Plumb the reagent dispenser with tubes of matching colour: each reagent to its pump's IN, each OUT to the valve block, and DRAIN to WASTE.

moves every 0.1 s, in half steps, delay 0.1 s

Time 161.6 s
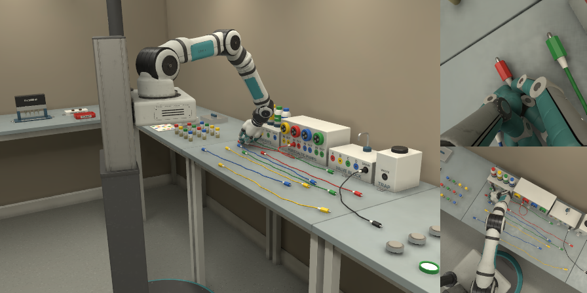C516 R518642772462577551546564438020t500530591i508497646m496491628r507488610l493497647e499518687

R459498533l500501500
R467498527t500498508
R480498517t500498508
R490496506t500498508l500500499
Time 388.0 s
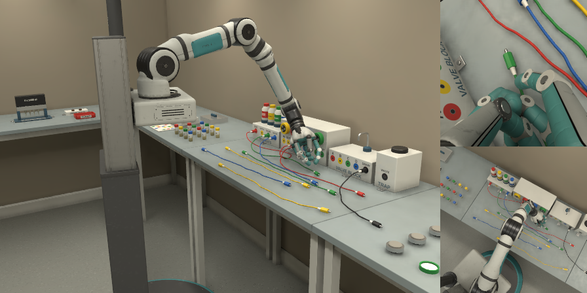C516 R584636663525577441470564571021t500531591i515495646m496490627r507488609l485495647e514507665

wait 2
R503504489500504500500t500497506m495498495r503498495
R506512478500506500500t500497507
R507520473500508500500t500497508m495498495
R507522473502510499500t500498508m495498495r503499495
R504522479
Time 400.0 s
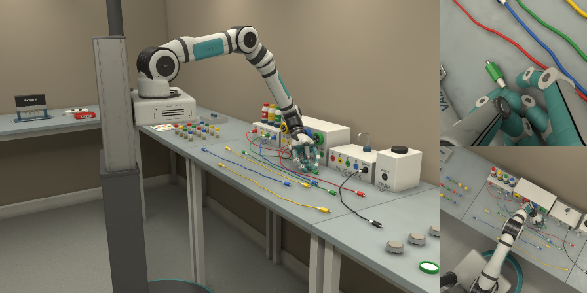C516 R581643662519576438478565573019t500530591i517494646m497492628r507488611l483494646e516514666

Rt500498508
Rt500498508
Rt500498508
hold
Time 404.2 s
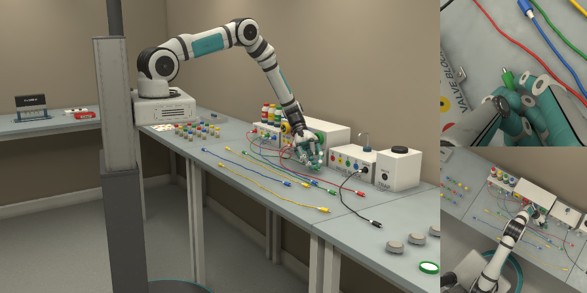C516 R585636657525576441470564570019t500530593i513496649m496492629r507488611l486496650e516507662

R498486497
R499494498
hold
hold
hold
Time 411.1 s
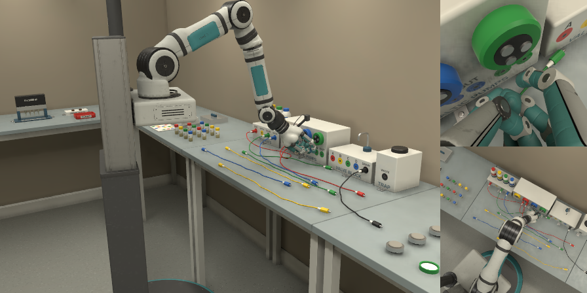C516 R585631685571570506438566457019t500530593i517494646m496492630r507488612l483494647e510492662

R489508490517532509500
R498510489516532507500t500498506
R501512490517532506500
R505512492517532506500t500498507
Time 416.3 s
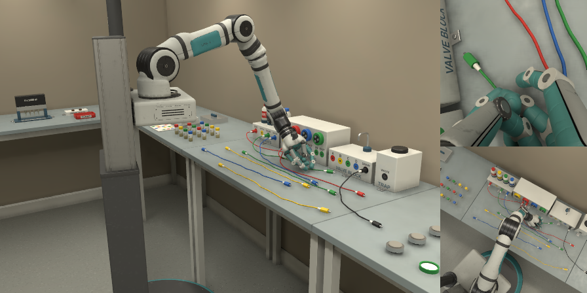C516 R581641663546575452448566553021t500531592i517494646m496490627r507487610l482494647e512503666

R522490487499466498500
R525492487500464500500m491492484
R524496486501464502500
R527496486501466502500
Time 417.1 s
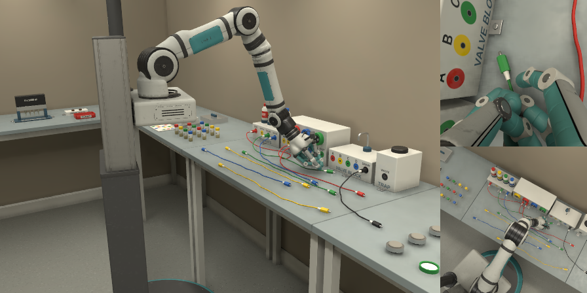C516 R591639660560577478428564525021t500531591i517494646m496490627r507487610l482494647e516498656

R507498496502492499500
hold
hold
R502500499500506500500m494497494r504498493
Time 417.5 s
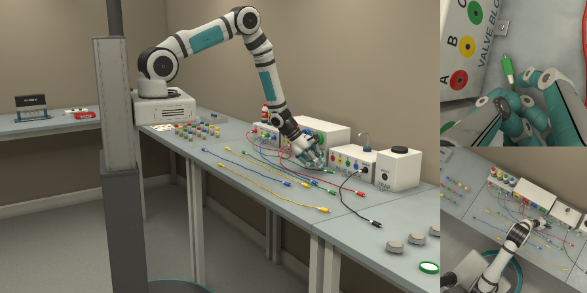C516 R592639660561577480427564523021t500531592i517494646m496490627r507487609l482494647e517498654

R506504499500512500500
R509510499500518500500
R509512499500520500500t500497506m495496494r504498493
R512510497500516500500m495496494r504498493
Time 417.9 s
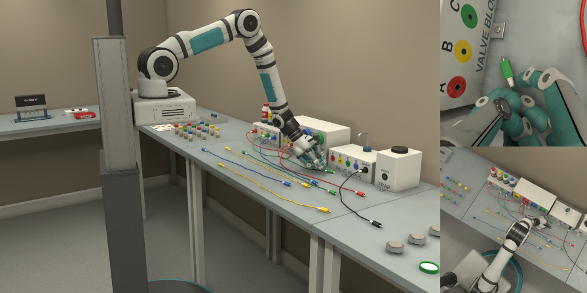C516 R594641659558577473430564531020t500530592i517494646m496491629r507488611l482494647e517501656

R515504494500512500500
R517502490
R519498489
R511498491t500498507
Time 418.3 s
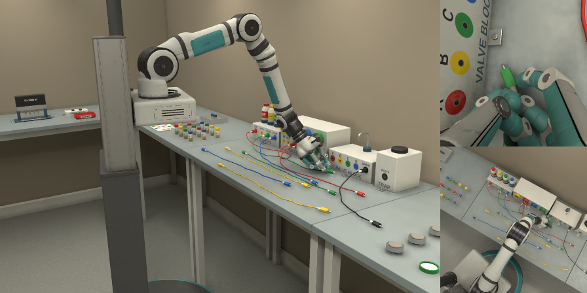C516 R598642658557577470432564535020t500530592i517494646m496491629r507487611l482494647e519504656

Rt500498508
hold
hold
Ri496501500l503501500
Rt500497506r504498493
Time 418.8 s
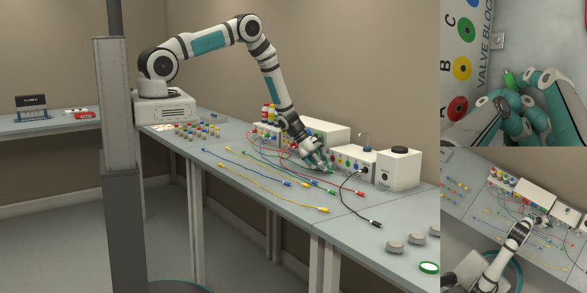C516 R598642658557577470432564535020t500530592i517494646m496491629r507488611l483494647e519504656

Rt500497506l503501500
Ri496501500l503501500
Rl503501500
Ri497501500l503501500
Ri497501500l503502500
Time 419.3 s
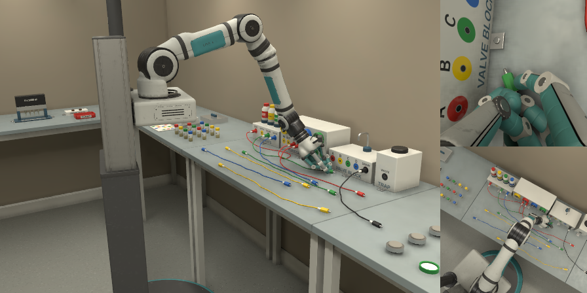C516 R598642658557577470432564535020t500530592i513496648m496491629r507487611l486495648e519504656

Rt500498508l503502500
Ri497501500
Rl503502500
Ri496501500
R501500497t500497506l504501500
hold
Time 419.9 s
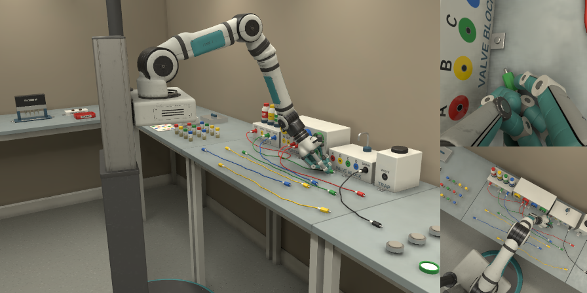C516 R598642658557576470432564535020t500530592i513496650m496491629r507487611l487496650e519504656

R501500497
R498498497
hold
R501494497
R501490497
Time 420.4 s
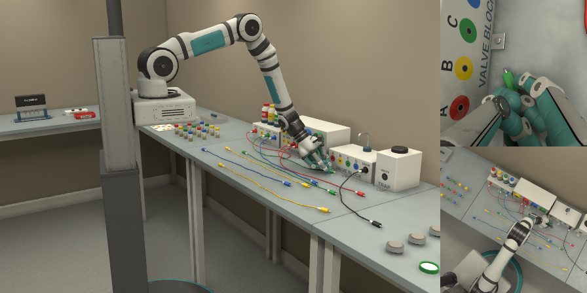C516 R598642658557577470432564535020t500530592i513496650m496491629r507487611l486496650e519504656

R499484498
R499478498
R499472498
R498472497
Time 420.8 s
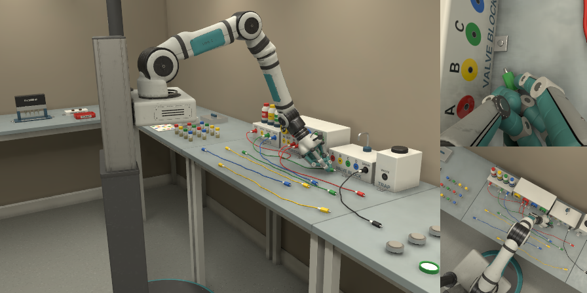C516 R598638658557577470432564535020t500530592i513496650m496491629r507487611l486496650e518500655

R499476498
R499486498
hold
hold
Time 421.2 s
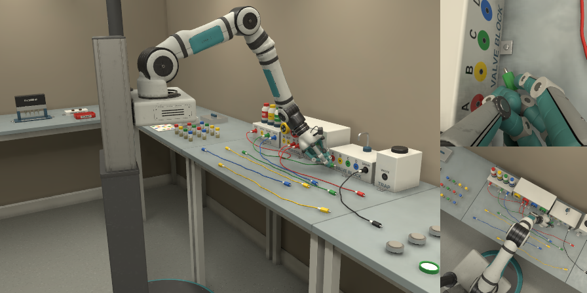C516 R598635658557577470432564535020t500530592i513496650m496491629r507487611l486496650e517498655

hold
R482498497499496498500
R464498494497492499500
R447498492495488499500
R438500493495484499500t500499507
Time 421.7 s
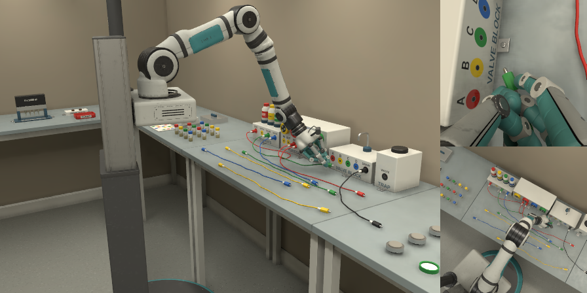C516 R592634657559576471430565530020t500530592i513496650m496491629r507487611l486496650e515495655

R433502498496480500500t500498506i495501498l505501498
R434504502498480501500r504498493
R436506510500480500500l506501498
R438508516503480501500
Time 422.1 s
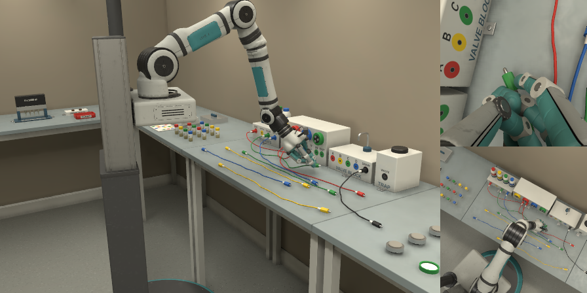C516 R580635658562575478427566519020t500530592i513497650m496491629r507487611l487497650e512491657

R441508519504478502500t500498507i494501498
R445508517505480501500
R455506515505484501500
R467504511504490502500
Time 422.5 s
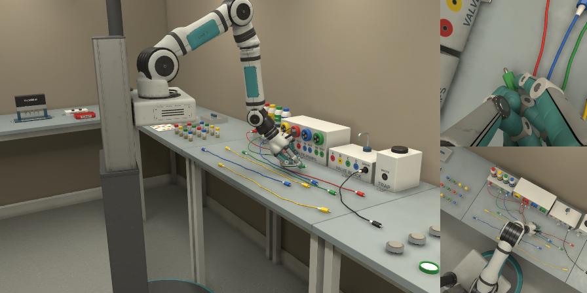C516 R568637663564576489425565510020t500530593i513497650m496491629r507487611l487497650e510490659

R482502506503494501500
hold
hold
hold
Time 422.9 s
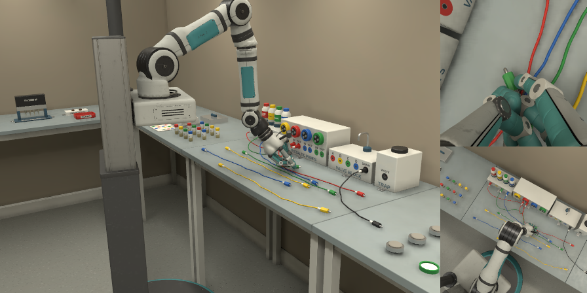C516 R565638664564576493424565508020t500530592i513497650m496491629r507487611l487497651e510490660

R500498496501500506500
R498498497502500511500
R498498497503500517500
R498500497503500521500
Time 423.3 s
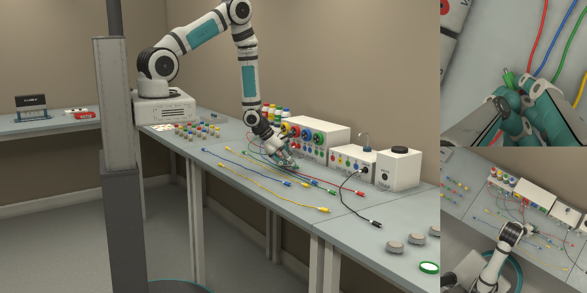C516 R564638664560580493421560509020t500530593i513497650m496491629r507487611l487497651e510488657

R500500496503500521500
R497502495503500517500
R496504498503500512500
R499504498502500508500
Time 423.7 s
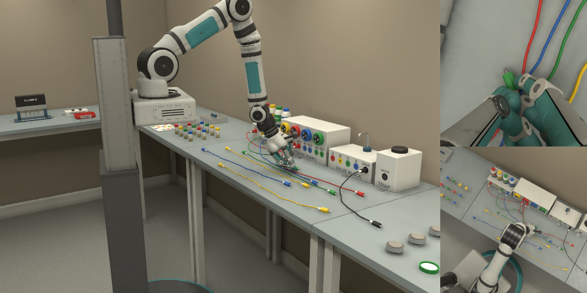C516 R564639664548587495413549510020t500530593i513497650m496491629r507487611l487497651e510486654

hold
hold
hold
Rt500498506i503497501l497497501
Ri503496500l497496500
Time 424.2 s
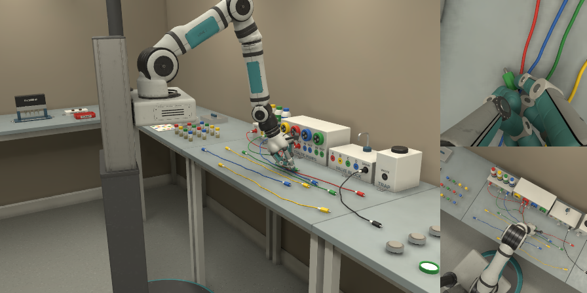C516 R564640664546589496412546510020t500530593i513497650m496491629r507487611l487497651e510486654

Rt500498507i502495501
Ri503497500l497498500
Rt500498507i504500500l496500500
Ri504501500l496500500
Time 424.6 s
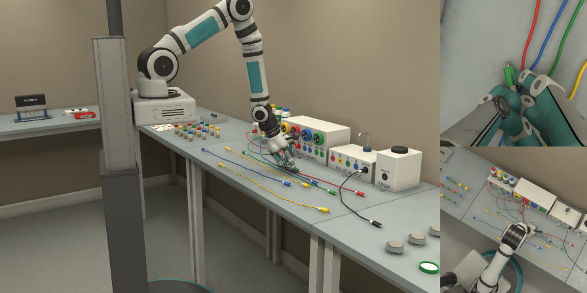C516 R564640664546589496412546510020t500530594i516492651m496491629r507487611l484493651e510486654

Ri504501500l496500500
Rt500497505i504500500l496499500
Ri504499500m495496494r504498493l496499500
Rl498500500
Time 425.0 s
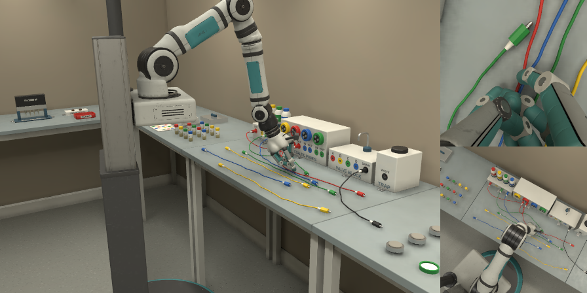C516 R564640664546589496412546510020t500530592i520493651m496491629r507487611l479493650e510486654

Ri501500499l500500499
Rl501501499
R499498498500502500500t500498508i495502496m491492484r506496483l504502496
R500496500497508495500
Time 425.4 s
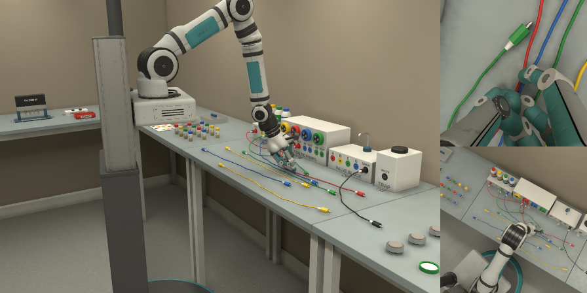C516 R564640664546589496412546511020t500530593i521493649m496491629r507487611l480494649e510486654

R502492503496518489500
R506488506491532482500t500498507m492493484r505496483
R510486508488542477500
R514490508486550476500
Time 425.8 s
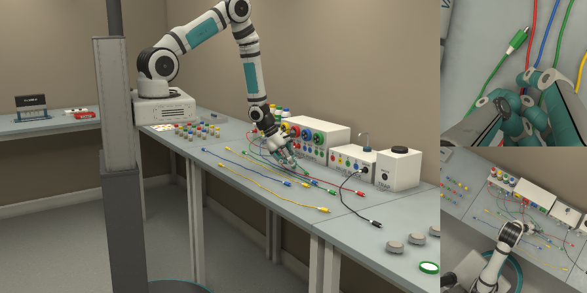C516 R566637665555580477425560528021t500531591i518495647m496490627r507487609l482495646e508488661

R519496505486556476500m491492484
R520500502489560481500
R522500501492560486500m491492484
R522500501496562489500
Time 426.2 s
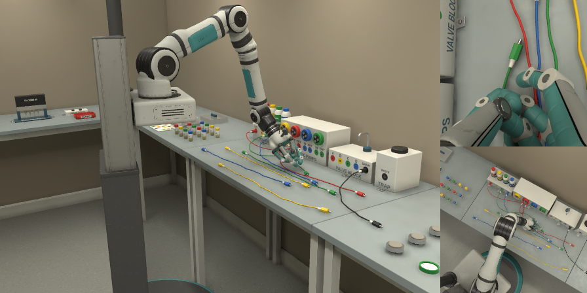C516 R570637665550571451447570548021t500531592i518495647m496490627r507487609l482495646e507499670

R522502501500562493500
R521500499505562497500
R522498498509560499500
R520498498511552503500
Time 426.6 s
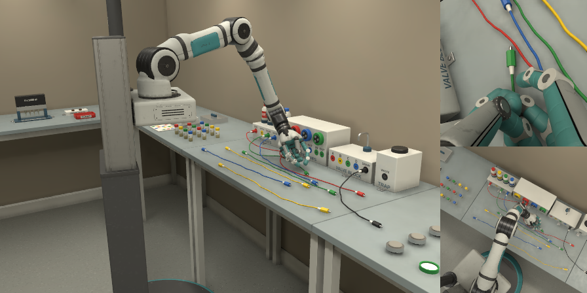C516 R574637665526571435476570567021t500531591i518495647m496490627r507487609l482495646e511509671

R517498497512542505500
R511498496509530504500
R507498496507520503500
R501498497504510502500
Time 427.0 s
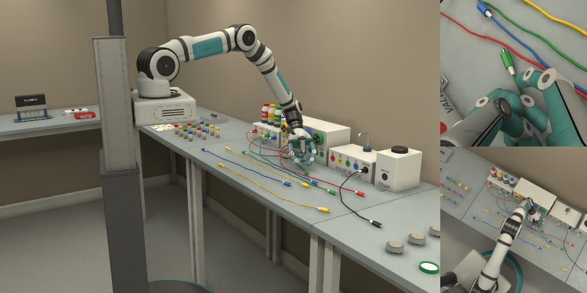C516 R577638665507576436491564576021t500531591i518495647m496490626r507487609l482495646e515514667

hold
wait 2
R501498497i498500500m491493484l502500500
hold
hold
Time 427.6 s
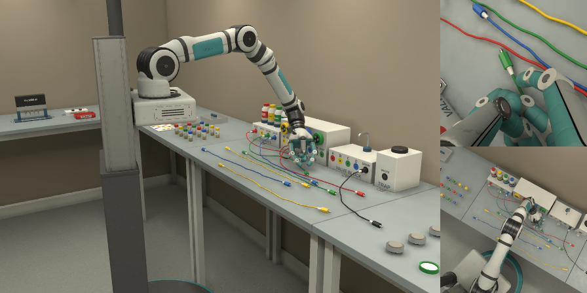C516 R577638665506577436492564576021t500531591i517495647m496490626r507487609l483495646e515514667

hold
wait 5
R500500488500504500500m495498495r503499495
R500504477500506500500
R500510469500506500500t500497506m495498495
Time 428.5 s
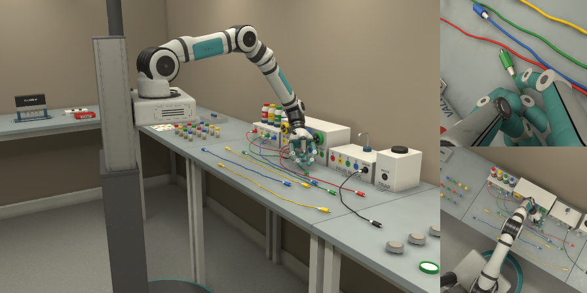C516 R577638663505577436493564576020t500531591i516495647m496491627r507488610l484495646e516514666

R500514469500506500500t500497505m495498495r503498495
R498516478
R498516489
Rt500497507
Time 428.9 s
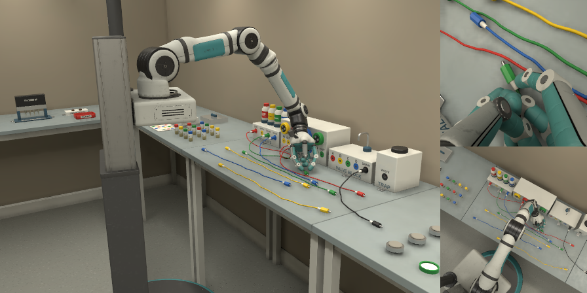C516 R577641659503577436495564576020t500530590i516495647m496491628r507488610l484495646e518516664

Rt500498508m496498495
R498498497t500498508
R498498497t500498508
Rt500498508i497501500l503501500
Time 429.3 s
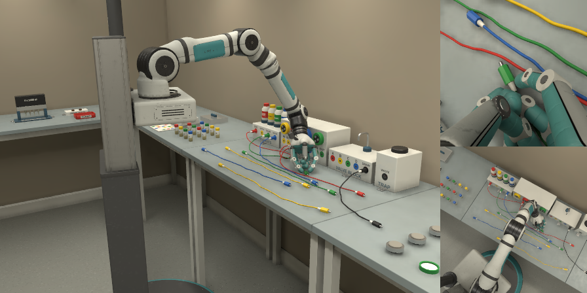C516 R577642658503577436495564576020t500530592i516495647m497491628r507487610l484495646e518517664

hold
Rt500497506
Rt500497504i497501500r503498495l503501500
Rt500497505l503501500
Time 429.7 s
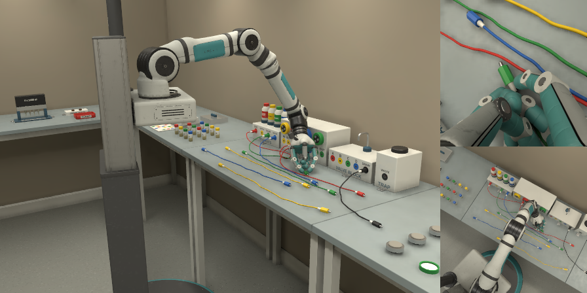C516 R577642658503577436495564576019t500530591i513496647m497492629r507488611l487496646e518517664

Ri497501500
Rt500498507l503501500
Rt500498508i497501500l503501500
hold
Rt500498508i497501499l503501500
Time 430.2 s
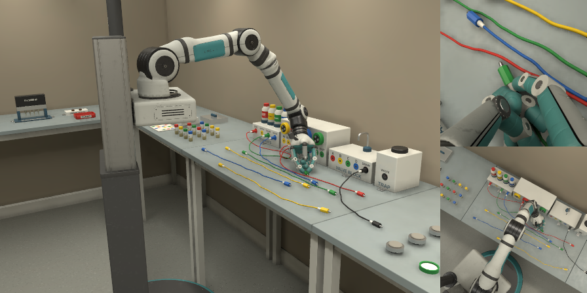C516 R577642658503577436495564576020t500530593i510497647m497492629r507487611l490497647e518517664

Ri496502499
hold
Rt500497505i496502498m496498495l504501498
Rt500497505i495502497l505501498
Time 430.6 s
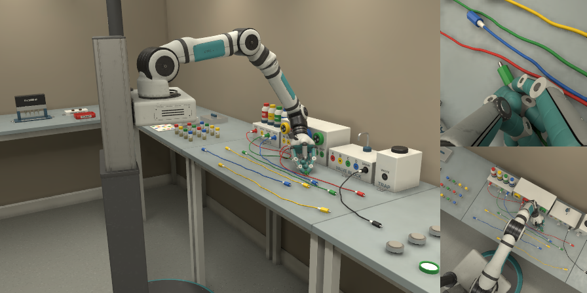C516 R577642658503577436495564576019t500530592i509497648m497492629r507488611l491497648e518517664

Ri495501497l506501497
R501496497l506500497
hold
R499492498
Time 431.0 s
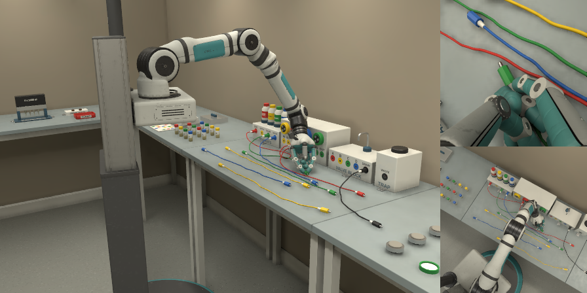C516 R577642658503577436495564576019t500530591i509498648m497492629r507487611l491498648e518516664

R498490497
R499488498
R499488498
R499488498
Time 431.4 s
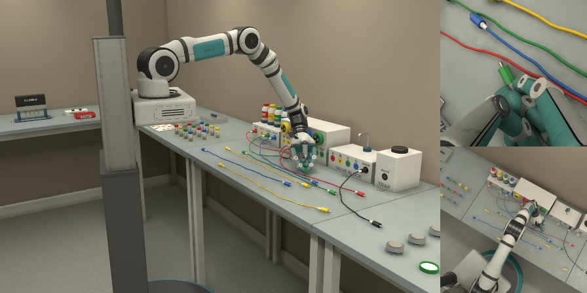C516 R577640658503577436495564576019t500529591i510498648m497492629r507487611l491498647e517515664

hold
hold
hold
R497498495499496498500i497500498m495497495r503498494l502500499
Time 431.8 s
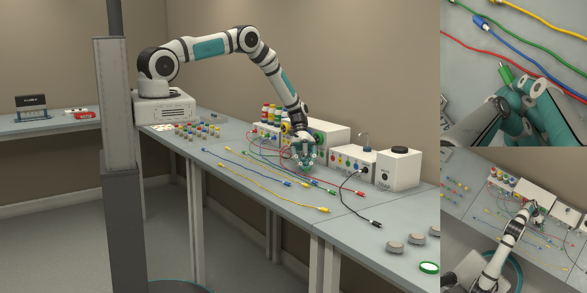C516 R577639658503577436495564576019t500530591i510498648m497492629r507487611l491498647e517514664

R496498493498490497500t500498507i496499498
R494498490496480498500i495499497l501499499
R495498487493474497500t500498508i493499497
R494500482493470497500i493500496l502498499
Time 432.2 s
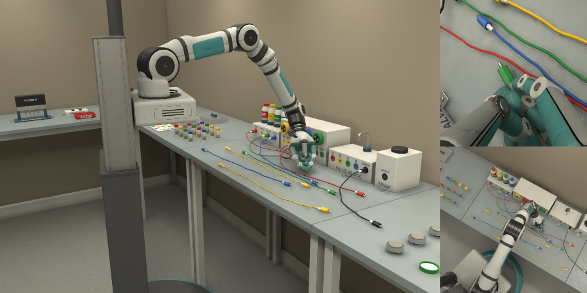C516 R577639657511575435489566574019t500530592i509497647m497492629r507487611l490497648e516511665

R495498480496466498500l505499497
R494498478497466499500
R494498478499466498500
R494500478501466502500
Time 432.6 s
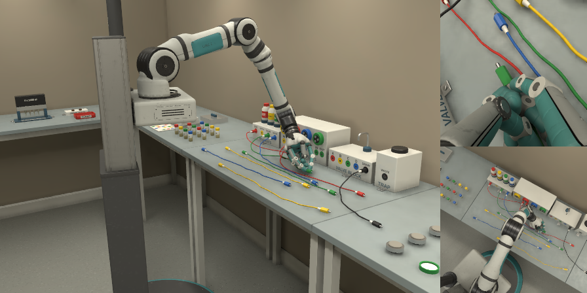C516 R576639653530573438470569566019t500530592i508496647m496492629r507488612l489497648e514505664

R494498478502466503500
R494498478505470504500
R495496480505476504500
R499498479504482502500
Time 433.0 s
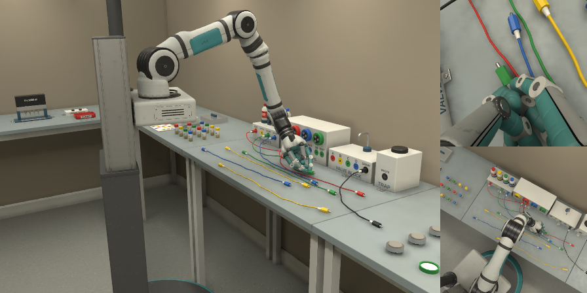C516 R576639649539575447456566561019t500530593i508496647m496492629r507487611l489497648e514499660

R500500481504486502500
R504502479
R505502481501498502500
hold
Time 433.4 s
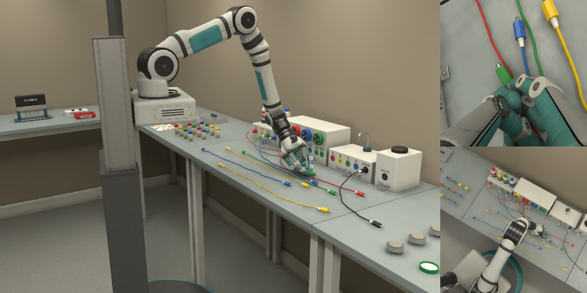C516 R576640645542577452450564558019t500530593i508496647m496492629r507487611l489497648e515498657

R501498495
hold
hold
R499502498t500499501i500502500m497499497r502499497l502500499
R496506498t500499502i500501500l501500500
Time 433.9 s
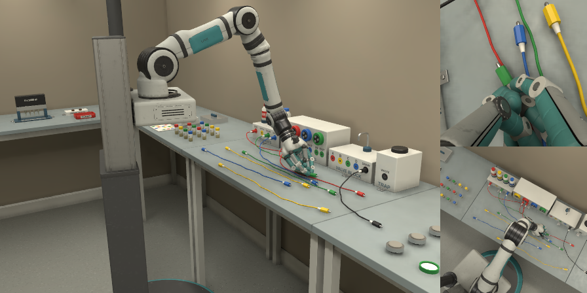C516 R577640645542577452449564558019t500530593i508496647m496492629r507487612l489497648e516498657

R496508498t500499503
R499506498t500499505m497499497
Rt500499506
hold
